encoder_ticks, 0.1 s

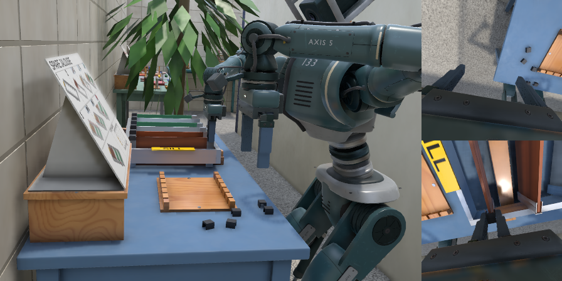R joints 114 76 -122 136 -92 80 59, 310 -283 105, 1 0 -100, 0 -100 0, 18. L joints -13 105 24 122 108 -91 37, 338 362 223, 0 1 -100, 0 -100 -1, 110. Torso joints 363. Base. Camera 550 1095 417, -17 -96 -22, -99 16 5
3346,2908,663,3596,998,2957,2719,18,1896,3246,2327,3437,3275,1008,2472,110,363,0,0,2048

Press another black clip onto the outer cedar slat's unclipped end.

3349,2909,667,3597,1003,2962,2720,0,1898,3244,2326,3437,3274,1007,2472,110,363,0,0,2048
